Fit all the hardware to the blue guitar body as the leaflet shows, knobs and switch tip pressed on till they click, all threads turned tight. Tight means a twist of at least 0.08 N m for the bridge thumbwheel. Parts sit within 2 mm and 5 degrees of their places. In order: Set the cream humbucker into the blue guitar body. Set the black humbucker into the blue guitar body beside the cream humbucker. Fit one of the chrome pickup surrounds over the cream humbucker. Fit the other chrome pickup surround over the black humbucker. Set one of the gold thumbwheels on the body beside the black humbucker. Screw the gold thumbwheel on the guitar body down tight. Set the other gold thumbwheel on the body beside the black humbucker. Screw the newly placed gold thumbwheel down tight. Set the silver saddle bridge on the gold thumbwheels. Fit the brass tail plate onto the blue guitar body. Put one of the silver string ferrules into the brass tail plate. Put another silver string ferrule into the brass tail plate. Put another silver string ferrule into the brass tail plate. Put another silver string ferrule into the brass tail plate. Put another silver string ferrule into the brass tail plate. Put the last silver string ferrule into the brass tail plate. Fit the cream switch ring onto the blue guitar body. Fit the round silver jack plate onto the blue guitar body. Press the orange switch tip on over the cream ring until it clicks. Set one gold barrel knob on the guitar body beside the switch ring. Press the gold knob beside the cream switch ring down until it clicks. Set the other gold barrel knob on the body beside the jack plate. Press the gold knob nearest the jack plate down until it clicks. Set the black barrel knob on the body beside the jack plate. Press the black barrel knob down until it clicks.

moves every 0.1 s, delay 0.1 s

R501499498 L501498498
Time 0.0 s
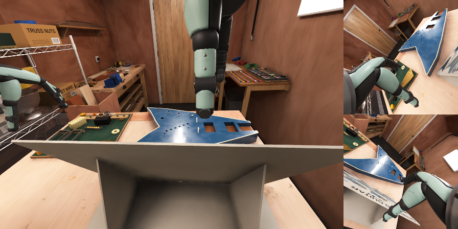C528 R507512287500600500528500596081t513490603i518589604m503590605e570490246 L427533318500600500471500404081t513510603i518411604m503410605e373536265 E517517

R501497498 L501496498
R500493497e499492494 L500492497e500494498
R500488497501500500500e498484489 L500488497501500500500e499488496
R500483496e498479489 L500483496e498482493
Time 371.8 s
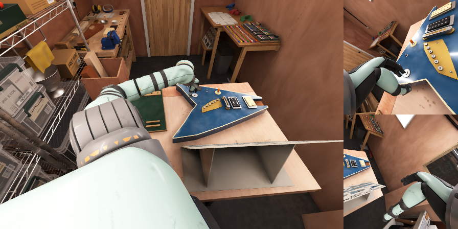C549 R569508281500600500587500550081t513490603i518589604m503590605e569479198 L519627395500600501443500418032t513483604i520439605m505438605e439586343 E560549

L449498478499516500500
L448498478499516500500e453483471
L449498479499516500500e458486468
L449498479500516500500e462486466
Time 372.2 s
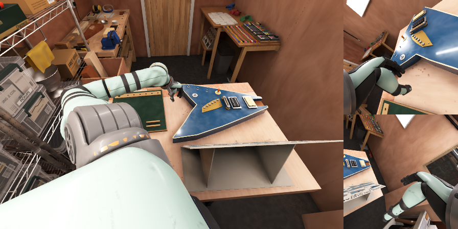C549 R569508281500600500587500550081t513490603i518589604m503590605e570479198 L498627386500600500425500434032t513483604i520439605m505438605e419579331 E560549

L450498479500516501500e467487465
L450499479500517501500e471489464
L449499479499516500500e476492464
L449500479499516500500e480498463
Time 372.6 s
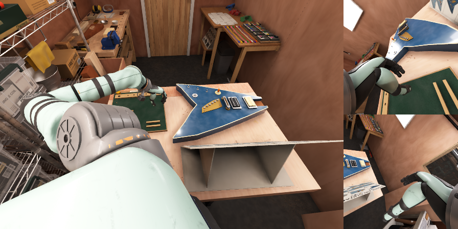C549 R569509281500600500587500550081t513490603i518589604m503590605e570479198 L476627377500600500411500454032t513483604i520439605m505438605e406574315 E560549

L449499479500516500500e487509462
L449500479500516500500e494519463
L450500479500516501500e498519468
L450500479500516501500e499513475
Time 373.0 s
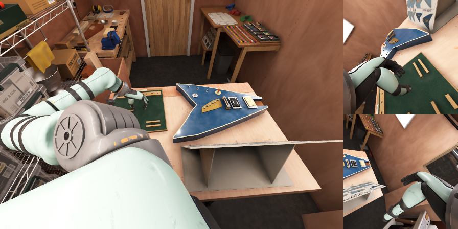C549 R569508281500600500587500550081t513490603i518589604m503590605e570479198 L454627368500600501403500477032t513483604i520439605m505438605e402580299 E560549

L451501479499516500500e500509480
L452501480499516500500e501507485
L457502482499514501500e501505490
L464505485500512501500e499501493
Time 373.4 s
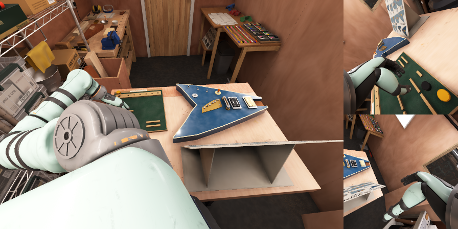C549 R569509281500600500587500550081t513490603i518589604m503590605e570479198 L433628360500600500400500500032t513483604i520439605m505438605e402584291 E560549

L474511489500508501500e500502496
L484515493499505501500
L493514496
L499511498500501501500
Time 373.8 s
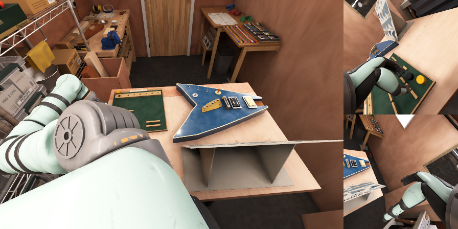C549 R569508281500600500587500550081t513490603i518589604m503590605e570479198 L425634356500600500400500509032t513483604i520439605m505438605e403585290 E560549

L501505499
L502500499500500500500
hold
L501499499
L500500499
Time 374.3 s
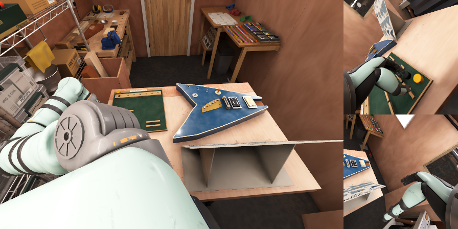C549 R569508281500600500587500550081t513490603i518589604m503590605e570479198 L425635356500600500400500509032t513483604i520439605m505438605e403586290 E560549

L500504493
L500509488
L500512487
L500512490
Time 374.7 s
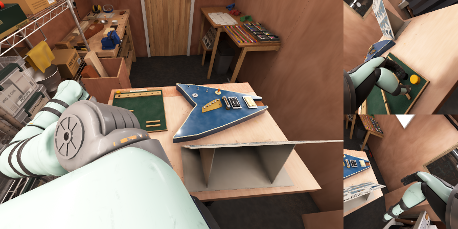C549 R569508281500600500587500550081t513490603i518589604m503590605e570479198 L425639353500600500400500509032t513483604i520439605m505438605e404589286 E560549

L501510494
L501509498
L501507499
L501504500
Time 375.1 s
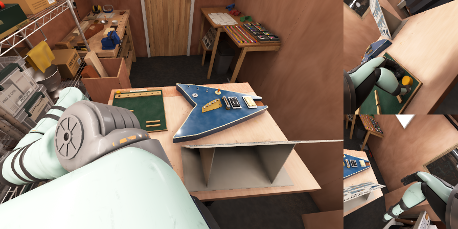C549 R569508281500600500587500550081t513490603i518589604m503590605e570479199 L424644351500600500400500509032t513483604i520439605m505438605e406591285 E560549

L501501500
L501499499
hold
hold
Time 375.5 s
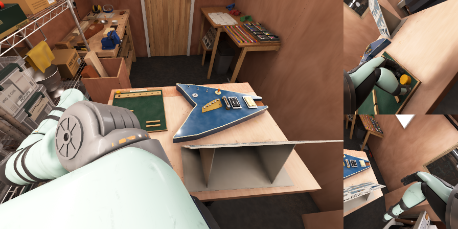C549 R569508281500600500587500550081t513490603i518589604m503590605e570479198 L425645351500600500400500509032t513483604i520439605m505438605e406592285 E560549

hold
hold
L502499500
L502499501
hold
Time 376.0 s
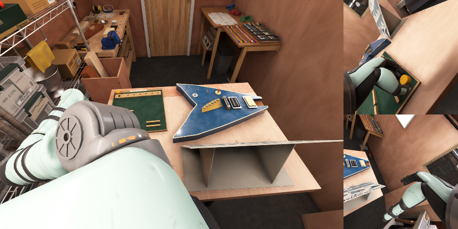C549 R569508281500600500587500550081t513490603i518589604m503590605e570479198 L425645351500600500400500509032t513483604i520439605m505438605e406592285 E560549

hold
hold
Lt500495500i500504500m500505500
hold
Lm500505500
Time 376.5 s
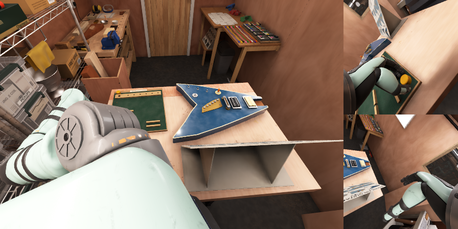C549 R569508281500600500587500550081t513490603i518589604m503590605e570479198 L425645351500600500400500509026t513480604i520441605m505442605e406592285 E560549

Lt500496500i500504500m500505500
Lt500496500m500505500
Lt500496500i500504500m500505500
Lt500498499i499500500m500502499
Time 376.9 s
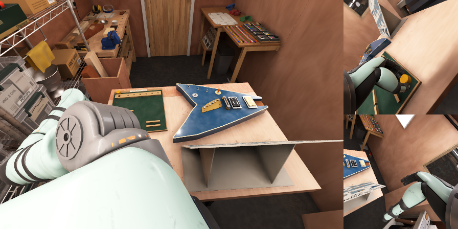C549 R569508281500600500587500550081t513490603i518589604m503590605e570479198 L425645351500600500400500509020t513477605i520444605m505446606e406592285 E560549

Lt500491497i499503499m500504498
Lt501484495i499506498m500506496
Lt501483495i499508498m500508497
hold
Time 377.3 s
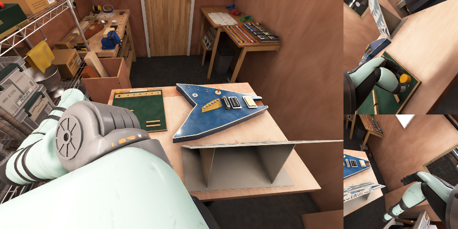C549 R569508281500600500587500550081t513490603i518589604m503590605e570479198 L425645351500600500400500509017t513475604i520445605m506447605e406592285 E560549

hold
L502497499m499508497
L502494499
L501485500
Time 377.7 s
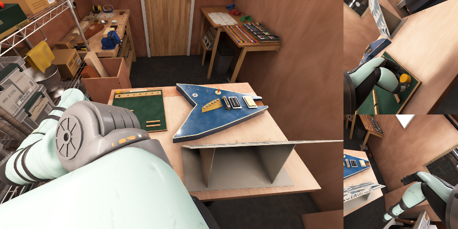C549 R569508281500600500587500550081t513490603i518589604m503590605e570479198 L425644351500600500400500509017t513475604i520445605m505447605e406591285 E560549

L501473500
L504466502e491484501
L509464506500499500500e495490506
L518471515e500498515
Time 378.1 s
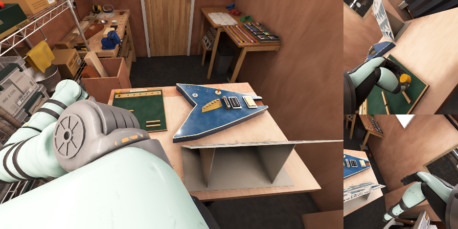C549 R569508281500600500587500550081t513490603i518589604m503590605e570479198 L427631353500600500400500509017t513475604i520445605m505447605e403585286 E560549

L529482526500498500500e505503527
L537492533500497500500e509506534
L540496535500497500500e512507537
L540497536500497500500e515508538
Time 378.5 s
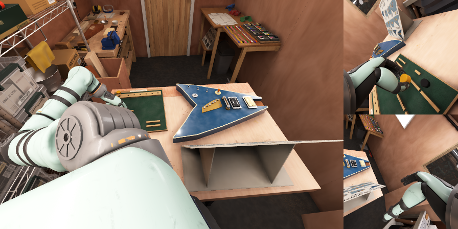C549 R569509281500600500587500550081t513490603i518589604m503590605e570479198 L441627366499600499400499505017t513475604i520445605m505447605e406587300 E560549

L540497535501497499500
L540498534501496500500
L541498533501496500500
L542498531501496500500
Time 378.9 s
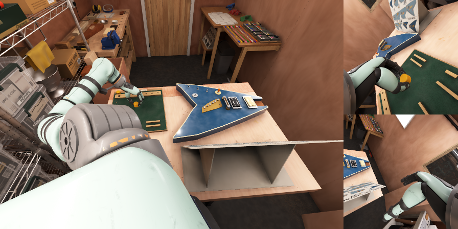C549 R569508281500600500587500550081t513490603i518589604m503590605e570479198 L458626382500600499400500500017t513475604i520445605m505447605e414589316 E560549

L543498530501495500500
L545498529501494500500e530506531
L546498528501494500500e532507528
L547499525501493500500
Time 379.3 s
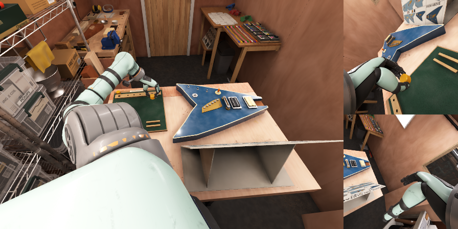C549 R569509281500600500587500550081t513490603i518589604m503590605e570479198 L477626395499600499400499492017t513475604i520445605m505447605e426591330 E560549

L548499522501492499500
L548499520501491499500
L549499518501490500500t500485495i499508498
L550499516501490500500
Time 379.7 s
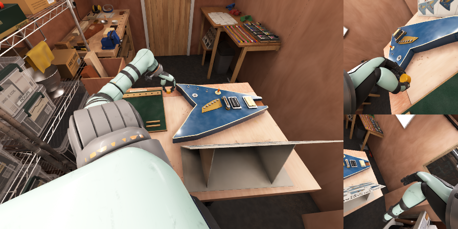C549 R569509281500600500587500550081t513490603i518589604m503590605e570479198 L498626405499600499402499479017t513475604i520445605m505447605e440591340 E560549

L551500514501489500500e538505515
L552500513501489500500e540505513
L552500512501489499500e541503512
L552500510501488499500e541502510
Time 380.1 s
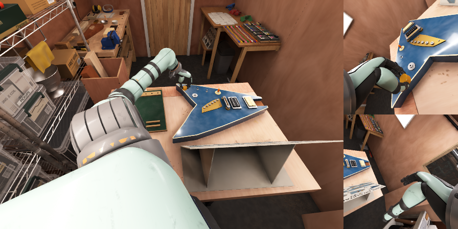C549 R569509281500600500587500550081t513490603i518589604m503590605e569479198 L521627411499600499407499463017t513475604i520445605m505447605e457592346 E560549

L550500510501488500500e543499508
L546500509501489500500
L542500507501491500500
L535503505501493500500
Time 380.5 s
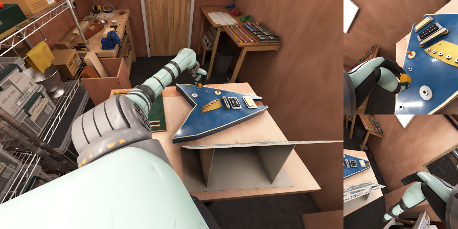C549 R569509281500600500587500550081t513490603i518589604m503590605e569479198 L541628416499600499414499448017t513475604i520445605m505447605e474591350 E560549

L527506504501494500500
L518509502501496500500
L508510499
L502507499501499499500
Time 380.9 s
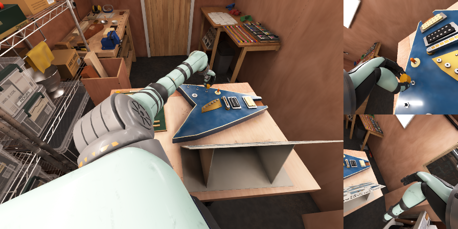C549 R569509281500600500587500550081t513490603i518589604m503590605e569479198 L549632418499600500418499443017t513475604i520445605m505447605e483590350 E560549

hold
L499499498500500500500
hold
hold
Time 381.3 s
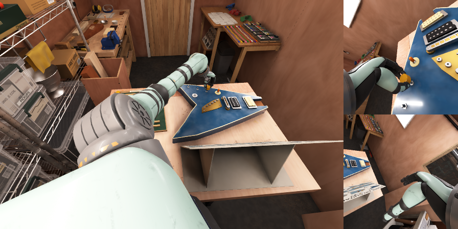C549 R569509281500600500587500550081t513490603i518589604m503590605e569479198 L549633418500600500418500443017t513475604i520445605m505447605e484590349 E560549

hold
hold
L499497497
hold
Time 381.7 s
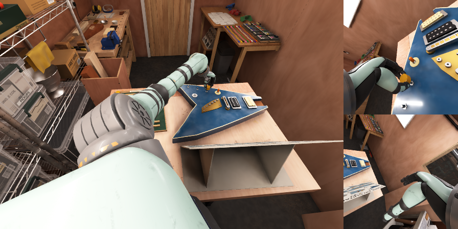C549 R569509281500600500587500550081t513490603i518589604m503590605e569479198 L549633418500600500418500443017t513475604i520445605m505447605e483591349 E560549

hold
L499498498
hold
hold
L498499498
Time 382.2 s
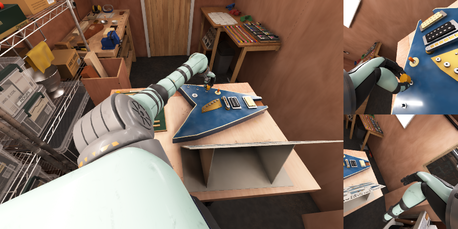C549 R569509281500600500587500550081t513490603i518589604m503590605e569479198 L549633418500600500418500443017t513475604i520445605m505447605e483591349 E560549

L497501497
L497501497
L499500498
L500500498
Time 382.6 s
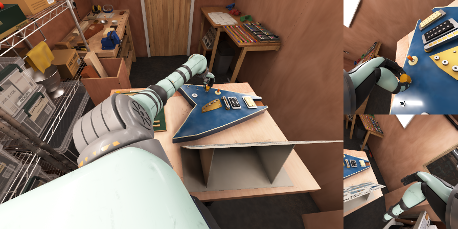C549 R569509281500600500587500550081t513490603i518589604m503590605e569479198 L548634417500600500418500443017t513475604i520445605m505447605e482591349 E560549

L500500498
hold
L499500499
L499501499
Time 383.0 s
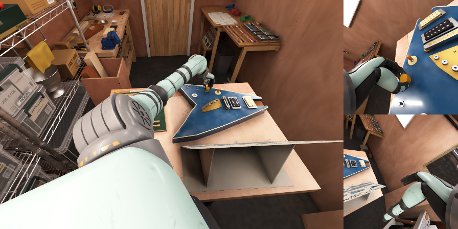C549 R569509281500600500587500550081t513490603i518589604m503590605e569479198 L548635417500600500418500443017t513475604i520445605m505447605e482592349 E560549

L500502498
L500503498
L499503498
hold
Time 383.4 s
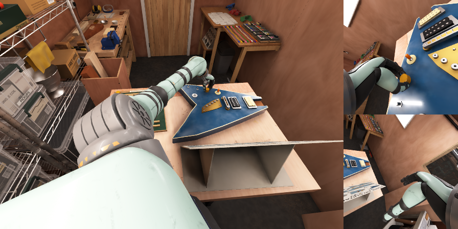C549 R569509281500600500587500550081t513490603i518589604m503590605e569479198 L548637417500600500418500443017t513475604i520445605m505447605e483592348 E560549

hold
Lt500489497i499506498m500506498
Lt500496499i500502499m500502499
Lt500501500i500499500m500499500
Lt500501500m500499500
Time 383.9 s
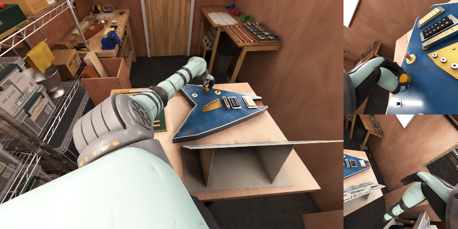C549 R569509281500600500587500550081t513490603i518589604m503590605e569479198 L548637417500600500418500443018t513476604i520445605m505447605e483592349 E560549

Lt500501500i500498500m500498500
Lt500502500i500497500m500498500
Lt500504500i500496500m500496500
L500498499i500497500m500496500
Lm500496500
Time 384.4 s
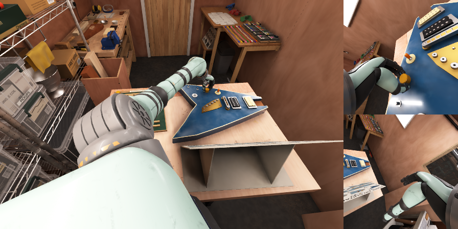C549 R569509281500600500587500550081t513490603i518589604m503590605e569479198 L548637417500600500418500443025t512479604i520440605m505443605e483592348 E560549

hold
L499497498t500501500
L499492498
L499488498
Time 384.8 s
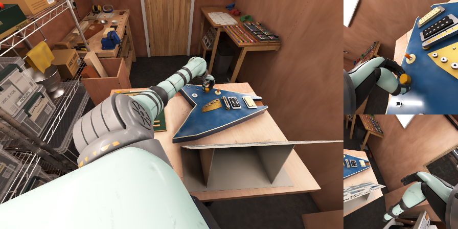C549 R569509281500600500587500550081t513490603i518589604m503590605e569479198 L548637417500600500418500443029t512481604i520440605m505440605e482592349 E560549

L499488498
L498490497
L495493494
L492496492
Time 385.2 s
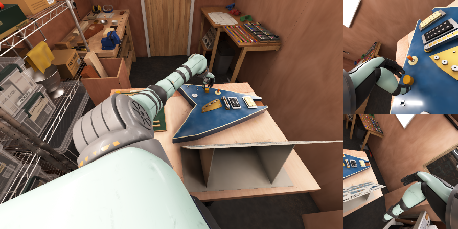C549 R569509281500600500587500550081t513490603i518589604m503590605e569479198 L547633417500600500418500443029t512481604i520439605m505440605e480592349 E560549

L491497492
L492499493
L496501495
L499503497
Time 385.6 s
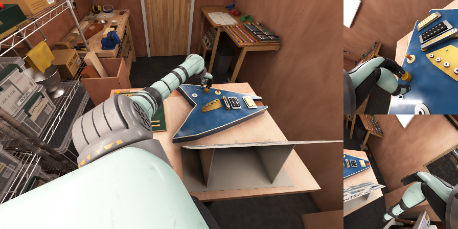C549 R569509281500600500587500550081t513490603i518589604m503590605e569479198 L544633414500600500418500443029t512481604i520439605m505440605e476594348 E560549

L500503498
L500504499
L499506499m501499500
L499507498i500499501
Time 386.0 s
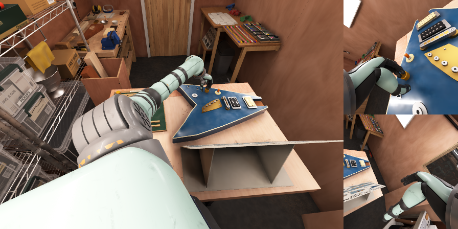C549 R569509281500600500587500550081t513490603i518589604m503590605e569479199 L545634415500600500418500443029t512481604i520440605m505441604e476594348 E560549

L499509499m501498501
L499511499
L499513499
L499515499i501498501m501498502
